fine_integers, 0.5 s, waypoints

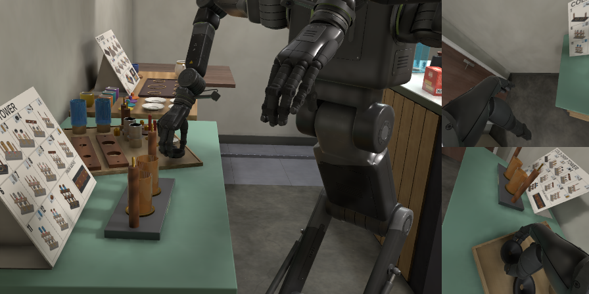R 198 -432 41, 0 0 -100, 98 21 0, 53, tips 15 13 125, 24 80 125, 7 80 125, -10 40 62, -21 40 55. L 510 199 345, 0 0 -100, -100 0 0, 96, tips 15 12 123, 21 -106 124, 4 -106 125, -13 -107 122, -28 -104 102. Base. Camera 1139 632 528, -70 -65 -31, -69 72 4
19803,-43226,4148,-19738,-24393,-26,5258,1516,1255,12453,2356,8012,12534,653,8013,12504,-986,4047,6163,-2093,4008,5545,51026,19865,34480,-22217,22196,-14,9600,1507,1198,12309,2108,-10566,12423,399,-10620,12529,-1253,-10689,12155,-2813,-10438,10221,0,0,0

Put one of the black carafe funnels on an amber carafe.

22345,-41424,9253,-19896,-24371,-21,3766,1516,2755,12253,2276,7171,12453,653,7276,12363,-979,4138,5698,-2124,4096,5224,51017,19884,34483,-22223,22203,-9,9600,1507,1198,12309,2108,-10566,12423,399,-10620,12530,-1253,-10689,12155,-2813,-10438,10221,1,3,-1
